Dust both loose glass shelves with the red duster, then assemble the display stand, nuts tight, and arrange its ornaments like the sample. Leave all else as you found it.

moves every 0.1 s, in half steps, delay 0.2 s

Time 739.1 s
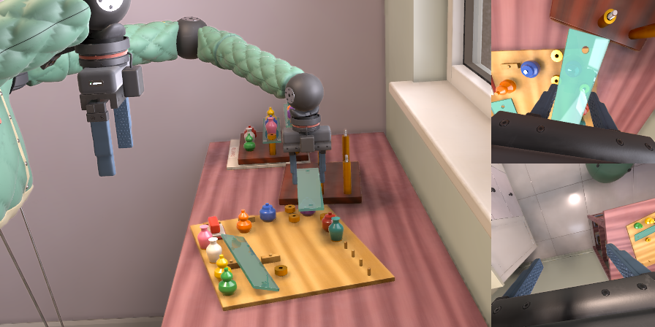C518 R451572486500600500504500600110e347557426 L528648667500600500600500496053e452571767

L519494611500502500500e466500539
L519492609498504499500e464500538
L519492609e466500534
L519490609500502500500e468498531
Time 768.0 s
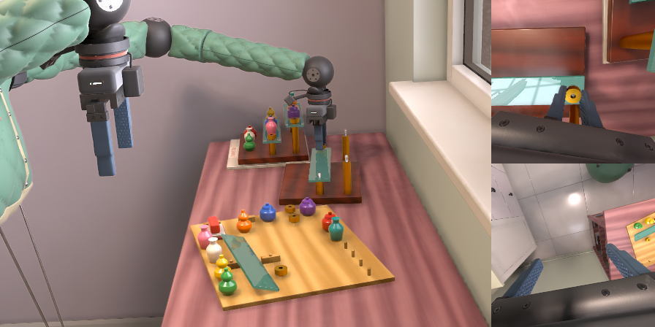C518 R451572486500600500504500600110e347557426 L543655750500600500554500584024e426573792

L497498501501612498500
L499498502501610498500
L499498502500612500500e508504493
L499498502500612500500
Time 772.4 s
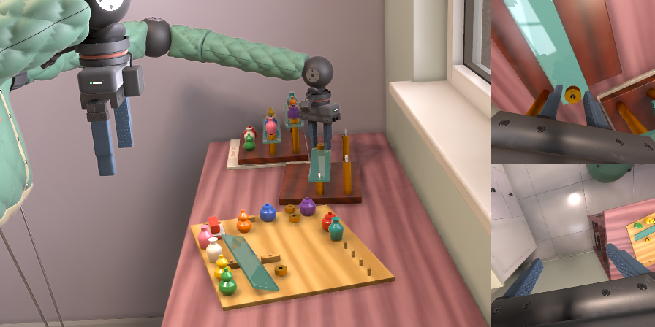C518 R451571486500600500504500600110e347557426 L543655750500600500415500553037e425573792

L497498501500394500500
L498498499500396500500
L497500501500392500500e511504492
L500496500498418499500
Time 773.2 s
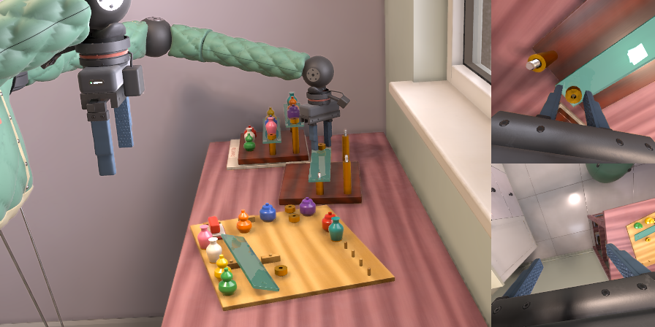C518 R451571486500600500504500600110e347558426 L543656750500600500418500443037e426573792

L500496500500500500471
hold
hold
L497498501
hold
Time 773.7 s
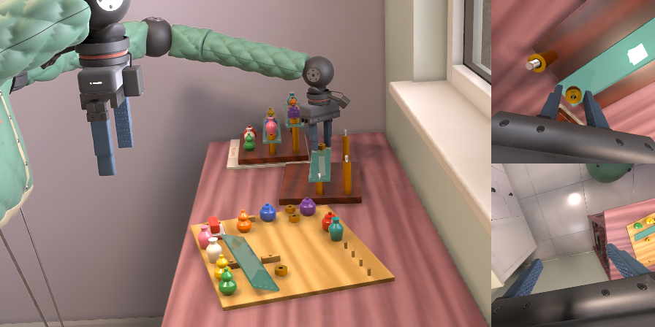C518 R451571486500600500504500600110e347558426 L543655750500600500418500443025e426573792

hold
L497498501500524500500
L497498501500568500500
L497498501500598500500e512502490
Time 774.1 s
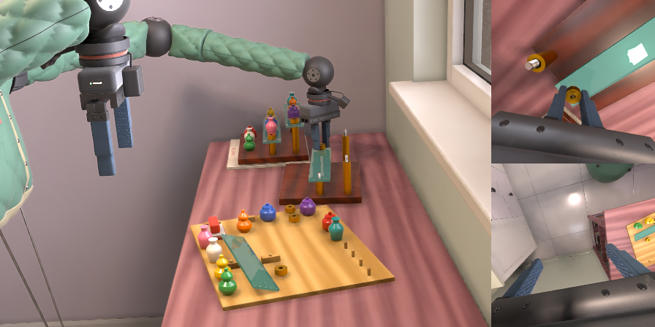C518 R451571486500600500504500600110e347558426 L543655750500600500414500449024e426573792

L497498501500606500500
L497498501500608500500
L497498501500610500500e508502493
L499498502500610500500
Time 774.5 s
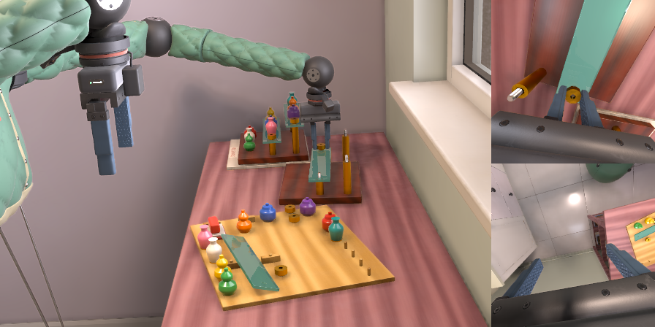C518 R451572486500600500504500600110e347557426 L543655750500600500405500532024e426574792

L499498502500610500500
L499498502500608500500e512504490
L499498502500610500500
L499498502500610500500e508500493
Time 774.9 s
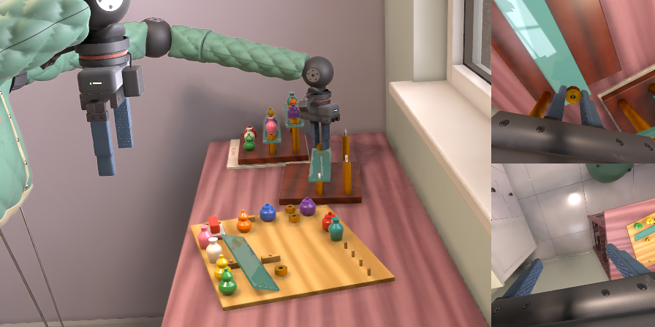C518 R451571486500600500504500600110e347557426 L543655750500600500448500586024e426574792

L499498502500610500500
L499498502500612500500e508502493
L500498500500612500500
L500498500500610500500
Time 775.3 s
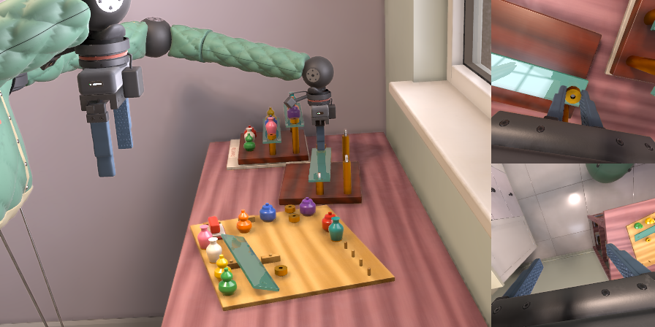C518 R451571486500600500504500600110e347558426 L543656750500600500537500593024e426573792

L498498499500606500500e515502490
L498498499500610500500
L498498499500612500500
L498498499500610500500e512504490
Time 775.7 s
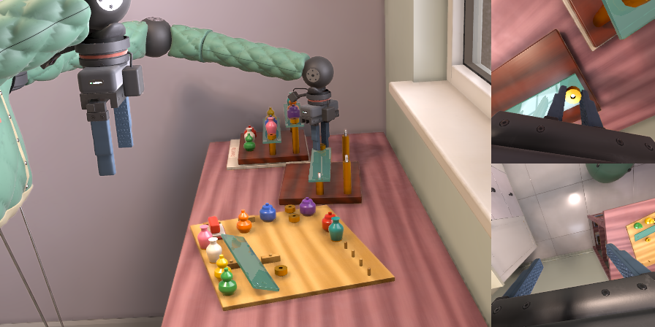C518 R451571486500600500504500600110e347557426 L543656750500600500588500548024e426573792

L498498499500608500500
L498498499500600500500
L498498499500586500500e508504493
L498498499500572500500
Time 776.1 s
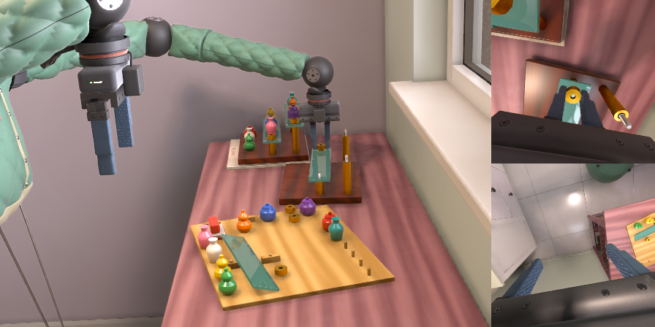C518 R451572486500600500504500600110e347557426 L543656750500600500596500472024e426574792

L498498499500568500500
L498498499500570500500e512504490
L498498499500568500500
L497498501500568500500
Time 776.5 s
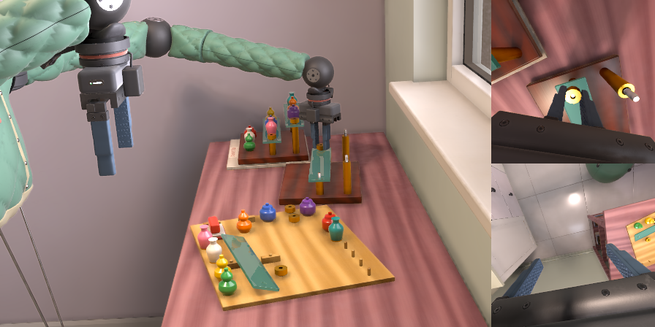C518 R451571486500600500504500600110e347557426 L543656750500600500569500428024e426574792

L497498501500570500500e508502493
L497498501500556500500
L497498501500532500500
hold
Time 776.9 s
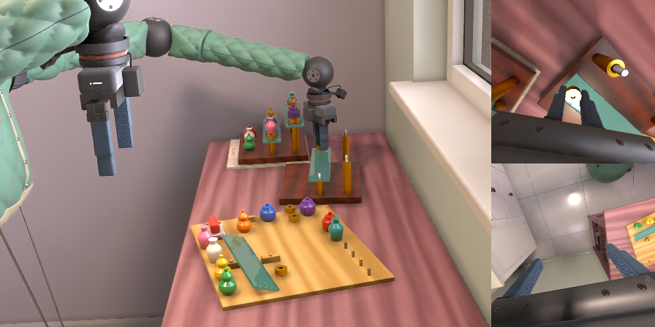C518 R451572486500600500504500600110e347557426 L543656750500600500532500405025e426573791

hold
hold
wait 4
L497498501500502500515
hold
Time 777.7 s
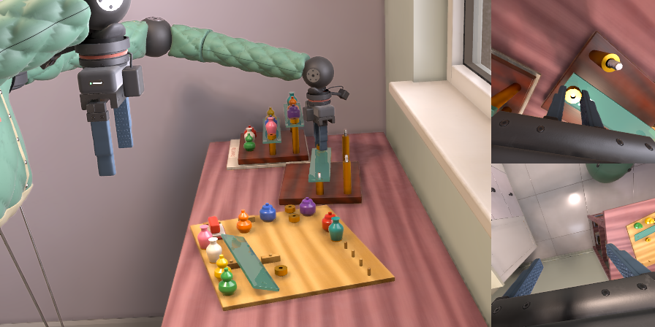C518 R451571486500600500504500600110e347557426 L543656750500600500528500404025e426573791

hold
hold
L497482501
L497458501500496500500
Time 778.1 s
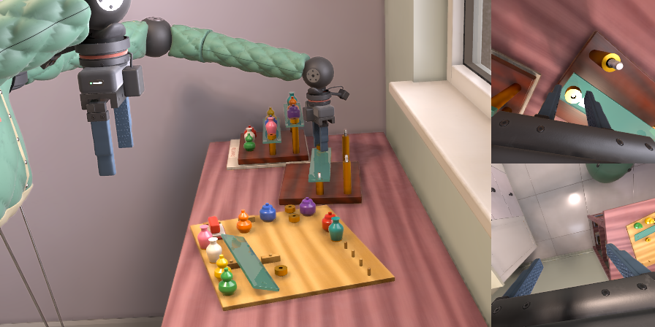C518 R451571486500600500504500600110e347557426 L543656750500600500527500404040e426573792

L495446488500488500500
L487458464500476500500
L481476438500468500500e512492490
L476492420500464500500e522492484
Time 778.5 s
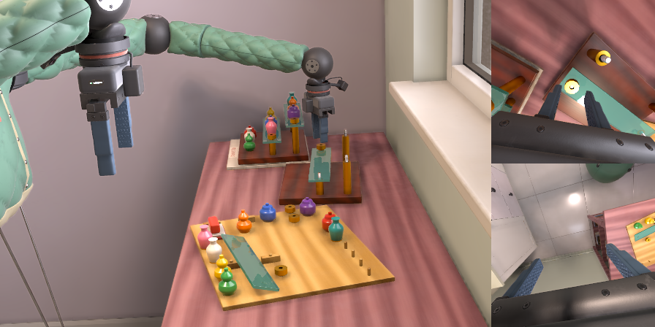C518 R451571486500600500504500600110e347557426 L542647746500600500536500407040e425571792

L475500410500464500500
L472504406500464500500
L472502406498464499500
L471504408498464499500
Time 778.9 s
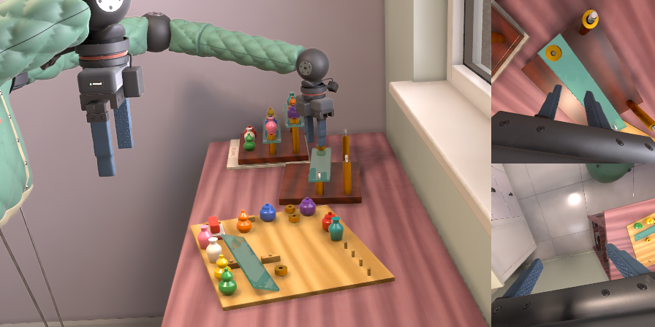C518 R451571486500600500504500600110e347558426 L537647728500600501559500419040e428570790

L471504408499464502500e535502471
L473504409499464502500
L474504407500464500500
L472506406500464500500
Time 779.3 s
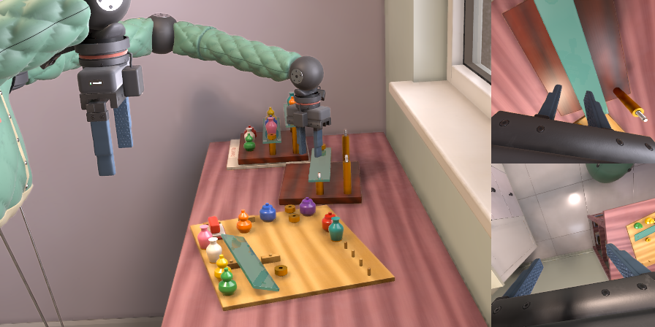C518 R451571486500600500504500600110e347557426 L530648705500600500581500441040e433570786

L471502408498464499500e539508464
L472502411498464499500e541504461
L472502411500464500500e543508457
L472504406499464502500e545512453
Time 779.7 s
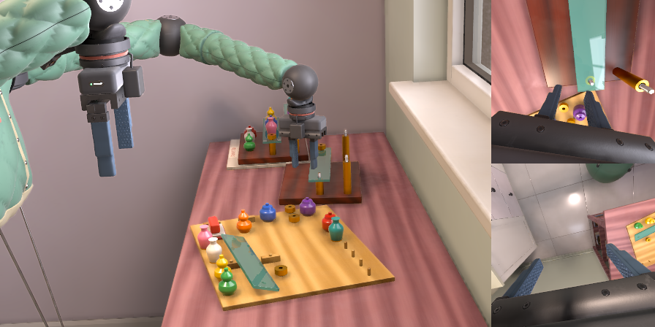C518 R451572486500600500504500600110e347557426 L526650688501600500592499461040e440572779

L473506409499464502500e547510448
L473506409500464500500
L475512419498468499500
L479528433498472499500
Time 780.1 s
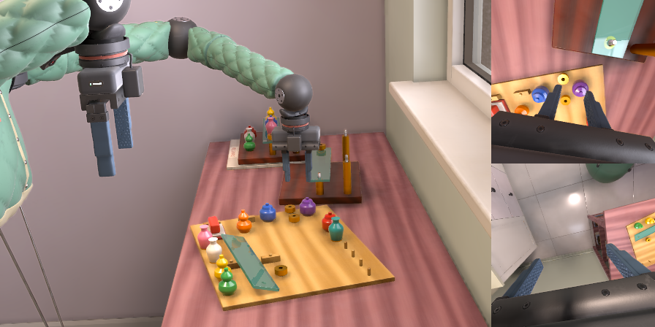C518 R451572486499600500504500600110e347557426 L520651668500600501599500487040e449573770

L485542456500480500500
L492546480
L496536495e511516483
L497516501498500499500
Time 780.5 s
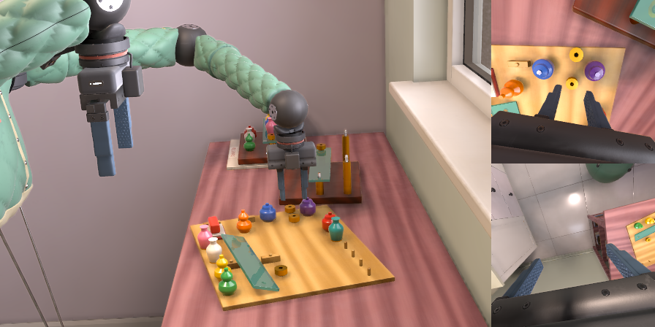C518 R451572486500600500504500600110e347557426 L517659657500600501600500502040e453578764

L499498502
hold
hold
L499520502
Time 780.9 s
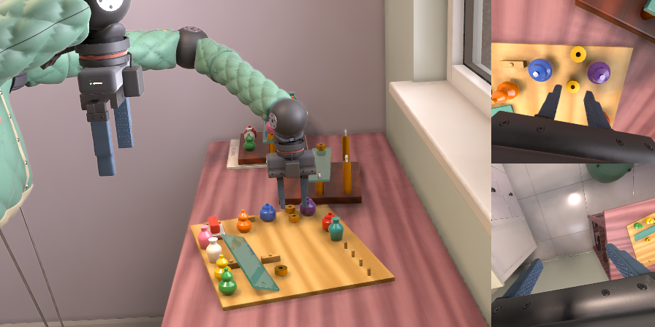C518 R451571486500600500504500600110e347557426 L517661657500600500600500502040e454579764

L499540502
L498542504
L496528503
hold
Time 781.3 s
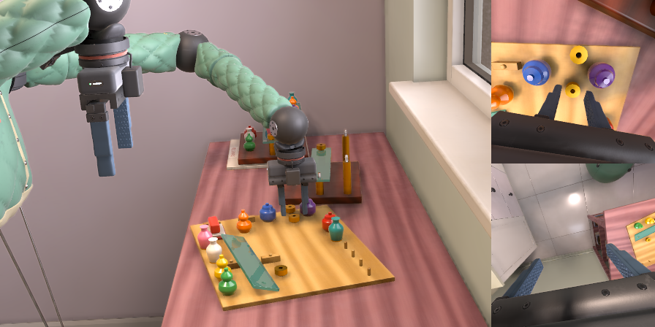C518 R451572486500600500504500600110e347557426 L517668657500600500600500502040e454582763

L497500501
L499496502
L499498502500500500478
hold
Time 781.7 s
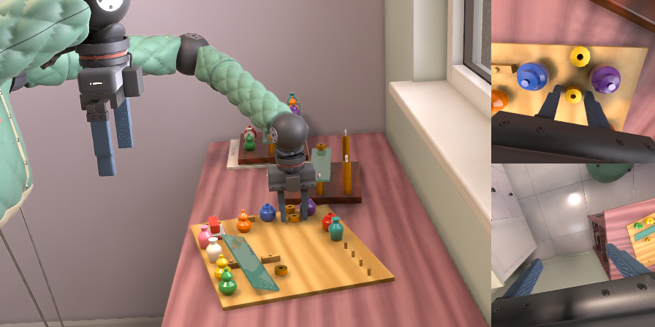C518 R451572486500600500504500600110e347557426 L517670657500600500600500502040e454583763

hold
hold
hold
hold
